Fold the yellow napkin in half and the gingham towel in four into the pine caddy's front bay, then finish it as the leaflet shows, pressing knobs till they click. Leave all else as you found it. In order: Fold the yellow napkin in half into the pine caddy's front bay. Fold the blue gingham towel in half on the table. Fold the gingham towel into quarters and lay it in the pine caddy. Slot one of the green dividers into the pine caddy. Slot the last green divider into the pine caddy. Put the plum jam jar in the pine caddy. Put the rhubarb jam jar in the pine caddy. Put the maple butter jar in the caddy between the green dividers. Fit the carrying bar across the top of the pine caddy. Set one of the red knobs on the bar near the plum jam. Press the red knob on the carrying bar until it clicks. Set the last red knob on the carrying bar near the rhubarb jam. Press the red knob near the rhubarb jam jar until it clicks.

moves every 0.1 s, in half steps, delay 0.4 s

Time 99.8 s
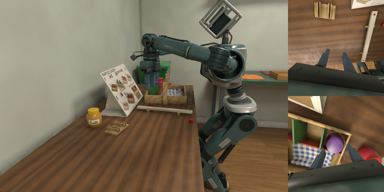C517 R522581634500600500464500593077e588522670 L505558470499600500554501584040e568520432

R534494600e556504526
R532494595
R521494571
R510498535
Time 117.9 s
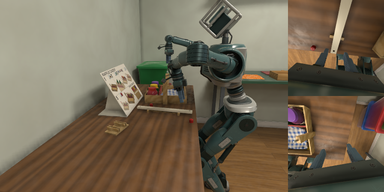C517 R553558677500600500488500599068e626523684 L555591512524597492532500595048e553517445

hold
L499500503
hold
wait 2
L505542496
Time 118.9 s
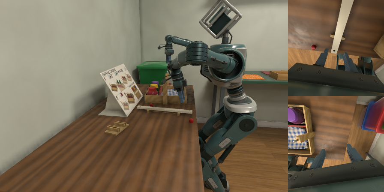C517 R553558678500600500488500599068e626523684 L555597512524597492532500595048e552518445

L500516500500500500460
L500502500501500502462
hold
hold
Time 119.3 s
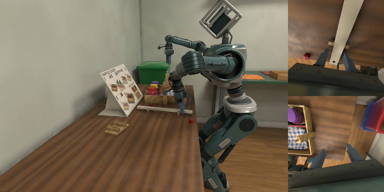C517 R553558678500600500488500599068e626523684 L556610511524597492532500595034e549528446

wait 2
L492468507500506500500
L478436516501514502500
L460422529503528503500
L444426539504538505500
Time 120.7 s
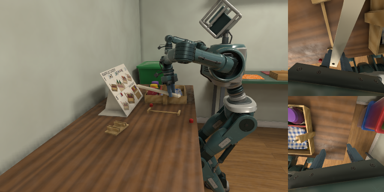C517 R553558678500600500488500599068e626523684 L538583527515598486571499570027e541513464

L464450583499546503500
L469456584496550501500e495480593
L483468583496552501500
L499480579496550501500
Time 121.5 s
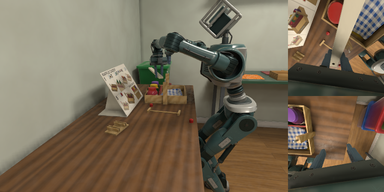C517 R553558678500600500488500599068e626523684 L523562562500597477600501504027e536506501

hold
hold
L524502496
L543506491499498498500e504490492
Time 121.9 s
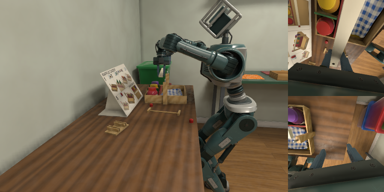C517 R553558678500600500488500599068e626523684 L527565569495596474599501484027e536507508

L540510492
L520514497
L508520499
L502524499
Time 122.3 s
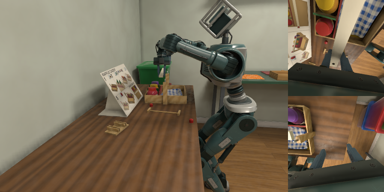C517 R553558678500600500488500599068e626523684 L531565569496597474599500484027e536507507

L499530498
L500532500
L500522500
hold
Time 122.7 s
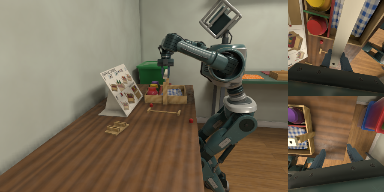C517 R553558678500600500488500599068e626523684 L535569568496597474599500484027e536508507

hold
L500502500500500500513
hold
hold
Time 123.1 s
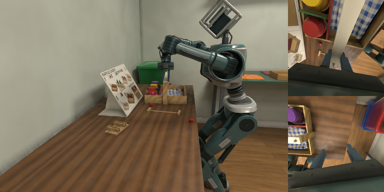C517 R553558678500600500488500599068e626523684 L535574568496597474599500485027e535510507

hold
L501480497502500499500
L503444490504500499500
L510430469514504497500
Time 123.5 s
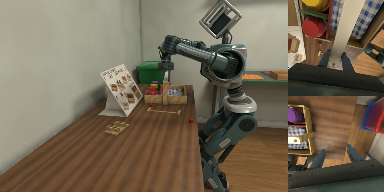C517 R553558678500600500488500599068e625523684 L535574568496596474599499484040e535510507

L520446437527506492500e505482383
L526470412536508489500e509504343
L529486402540508488500e521530329
L531498404540508488500e538548329
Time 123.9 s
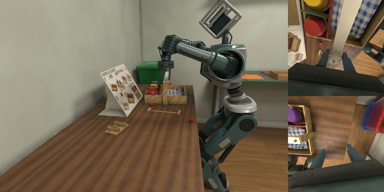C517 R553558678500600500488500599068e625523684 L536565565497598478599499484040e536507501

L530508402539508490500
L530516402535508492500
L529524402533508492500
L529530404531506493500
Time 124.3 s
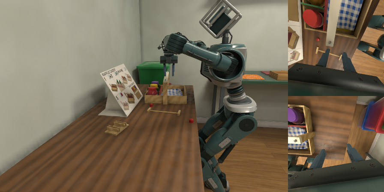C517 R553558678500600500488500599068e626523684 L540561548504600503598497478040e540511467

L527536403528506494500
L525542406523504494500
L524550408519504495500
L524554408514502497500
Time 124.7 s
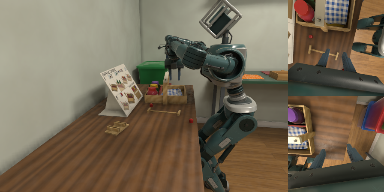C517 R553558678500600500488500599068e626523684 L547564528510595528596498472040e560526436

L522558409510502498500
L523562411506502500500e616522486
L522564413504502499500e600520496
L521564416502502499500
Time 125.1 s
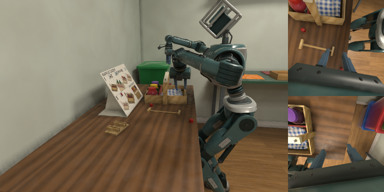C517 R553558678500600500488500599068e626523684 L553575506515588545595500469040e589537421

L518562421
L515550441500500500500
L507524472
hold
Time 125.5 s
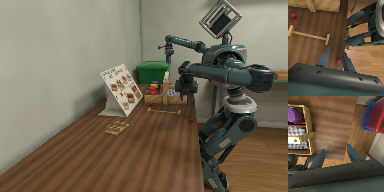C517 R553558678500600500488500599068e625523684 L557587490516586549595500468040e611540419

hold
L505532515
L510564526
L509572524
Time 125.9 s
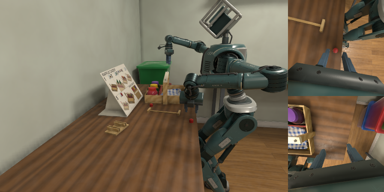C517 R553558678500600500488500599068e626523684 L559595480516586549595501468040e618540420

L505560513500500500460
L501536504
L501516502e497504499
Le503508501
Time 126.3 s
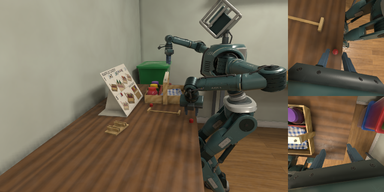C517 R553558678500600500488500599068e626523684 L561603483516586549595500468040e614539420

hold
hold
hold
L495468515
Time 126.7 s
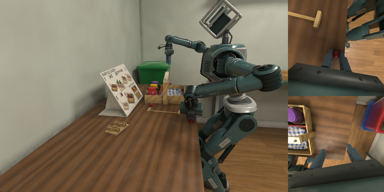C517 R553558678500600500488500599068e625523684 L561610484516586549595500468021e613539419

L487434534500498500500
L478418557
L473420572500498500500
L471422579500496500500
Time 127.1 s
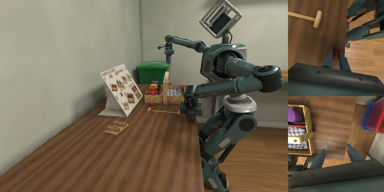C517 R553558678500600500488500599068e626523684 L561609485517586549595500468020e613539419

L471422579
L470424581502498499500
L468424582502496499500
L469428586
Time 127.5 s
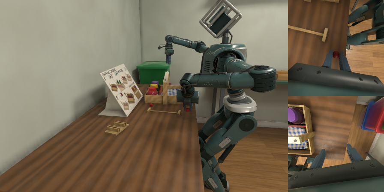C517 R553558678500600500488500599068e626523684 L556593497515586549595500469020e600539419

L472432587502496499500
L472438593
L473444595501496502500e405452562
L477452600501496502500e409452573
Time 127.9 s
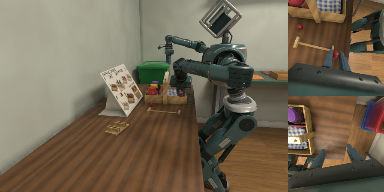C517 R553558678500600500488500599068e626523684 L550577514514586549596500472020e579534424

L478458604500496500500e415454582
L479468607502496499500e423458587
L481476611
L485486612502496499500
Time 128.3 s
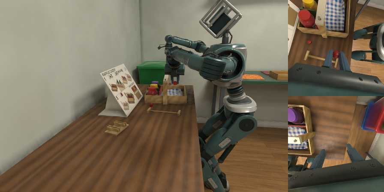C517 R553558678500600500488500599068e625523684 L544564534513586549597501474020e558525438

L488494613
L490498614501496502500e457474605
L492500613e467474608
L497500614501496502500e474480609
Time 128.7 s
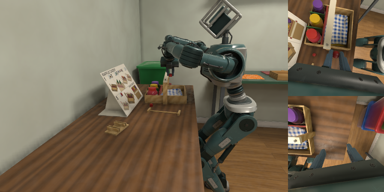C517 R553558678500600500488500599068e626523684 L540558557512586550597500476020e543517458

L499500615e480488609
L503500614502496499500e490490612
L507502612e499492609
L511500613503496501500e506496611
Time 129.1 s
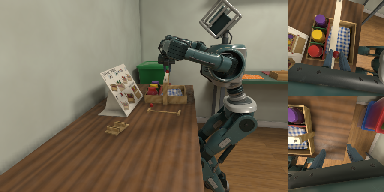C517 R553558678500600500488500599068e626523684 L539557581511586549598500478020e535512481

L513500612e514498610
L517500613501496502500e521502611
L519502610e529508609
L520502603e537506602
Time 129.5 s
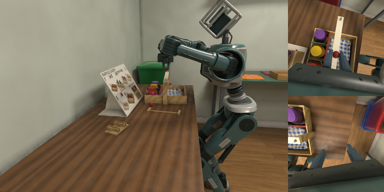C517 R553558678500600500488500599068e626523684 L540557608510586550598500481020e534511505

L518500591502498499500
L510498556
L501500521
hold
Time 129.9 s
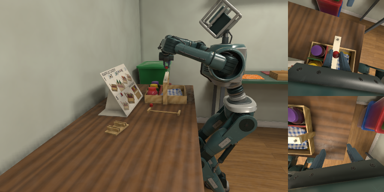C517 R553558678500600500488500599068e626523684 L544558629509586550599500483020e541512528

hold
hold
hold
L500518500
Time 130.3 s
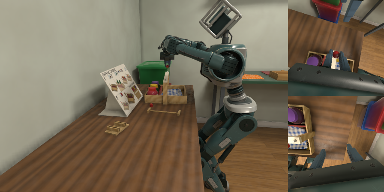C517 R553558677500600500488500599068e625523684 L547557638508586551599500484020e544513535

L500536500
L501536502
L498526501
L500520500
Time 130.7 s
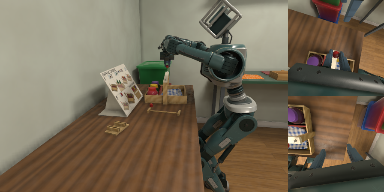C517 R553558678500600500488500599068e626523684 L547560638508586551599500484020e544513535

L500518500
L500510500
L500504500
hold
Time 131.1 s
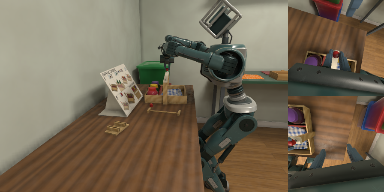C517 R553558678500600500488500599068e626523684 L547565639508586551599500484020e543517535

hold
L500502500
L500504500500500500510
L500504500500500500508
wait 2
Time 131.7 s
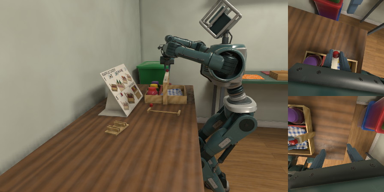C517 R553558678500600500488500599068e626523684 L547566639508586551599500484020e542517535

L500496500
L500480500
L500466500500500500478
L503472501e507480502
L503486503
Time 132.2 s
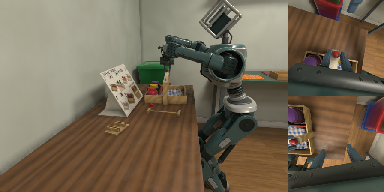C517 R553558678500600500488500599068e626523684 L547567639508586551599500484028e542518535

hold
L501500502
L500508500
L500516500
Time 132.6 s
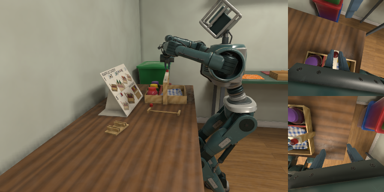C517 R553558678500600500488500599068e626523684 L547562639508586551599500484003e543514536

L500514500
L500510500
hold
L500510500498500501500
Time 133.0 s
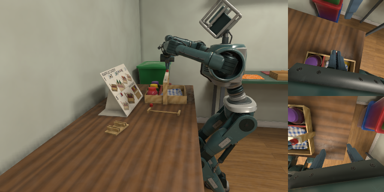C517 R553558678500600500488500599068e626523684 L547563639508586551599500484003e543515536

hold
L500518500
L500526500
L500528500
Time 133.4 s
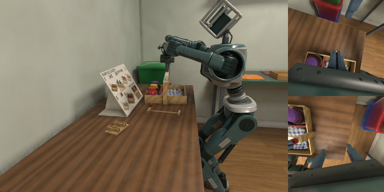C517 R553558677500600500488500599068e626523684 L547563639508585551599500484003e543515535

hold
hold
hold
L499522498
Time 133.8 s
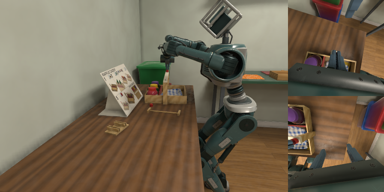C517 R554558677500600500488500599068e626523684 L547563639508585552599501484003e543516535

L492500484493498498500
L485478463491496499537
L471472432489494498500
L462480407485492499500e481468435
L454496397482492498500e480474426
L454502397482492498500e482482426
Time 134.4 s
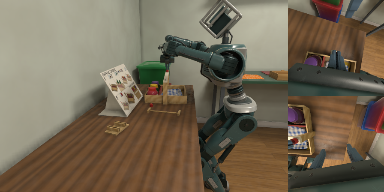C517 R553558678500600500488500599068e626523684 L545562636508586550599500485007e542514533

L456502395484490497500e483488423
L456502395484490497500e487488424
L456502395482490498500
L456508397483490500500
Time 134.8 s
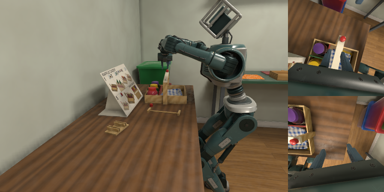C517 R553558678500600500488500599068e626523684 L538559618506591542599498490039e538509518

L457520399483490500500
L456534401483490500500e498502441
L458550407481490500500
L462560414481490500500
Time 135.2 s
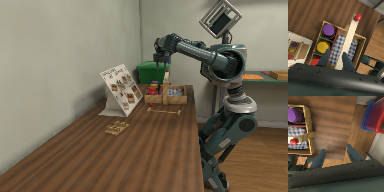C517 R553558678500600500488500599068e626523684 L528560596505595531600496498040e535508502

L466570419483488500500
L468576422483488500500e497522467
L467580427484490502500e497522474
L469580432484490502500e495524481
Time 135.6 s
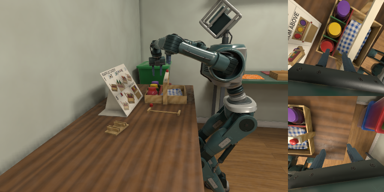C517 R553558678500600500488500599068e626523684 L518569574502598518600497507040e534510491

L472580436484490502500e494528483
L476572445486492503500e496524489
L486544467492494501500
L494514489
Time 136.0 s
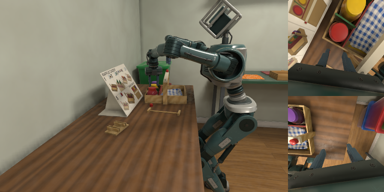C517 R553558678500600500488500599068e626523684 L512584560501600508599498514040e534515484

hold
hold
hold
hold
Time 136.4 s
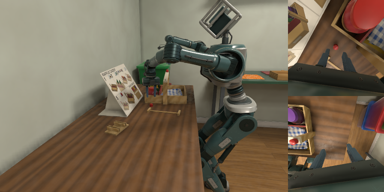C517 R553558678500600500488500599068e625523684 L508596551500600500598500520040e533518483

hold
L503500501
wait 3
L499536498
L499568496
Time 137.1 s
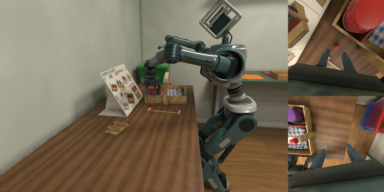C517 R553558678500600500488500599068e625523684 L509596551500600500598500520040e533518483

L499578496
L498562501501500502460
L500536500
L500514500e499498504
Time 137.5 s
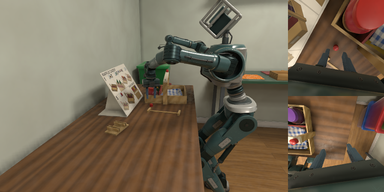C517 R553558678500600500488500599068e625523684 L509603550500600500598500520040e532522483

Le499494504
hold
hold
hold
